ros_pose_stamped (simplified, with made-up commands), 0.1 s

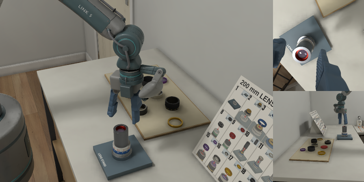R 478 -300 160, 3 -3 -100, 69 -72 5, 64. Base. Camera 172 -1038 757, 33 78 -53, 92 -40 0
pose: {position: {x: 0.4784, y: -0.2998, z: 0.1597}, orientation: {x: 0.928, y: 0.372, z: 0.009, w: 0.022}}
gripper: {position: 0.0642}
base: {forward: 0.0000, left: 0.0000, turn_left: 0.000}

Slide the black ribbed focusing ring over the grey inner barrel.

pose: {position: {x: 0.5320, y: -0.2663, z: 0.1610}, orientation: {x: 0.928, y: 0.373, z: 0.007, w: 0.020}}
base: {forward: 0.0002, left: -0.0001, turn_left: 0.000}
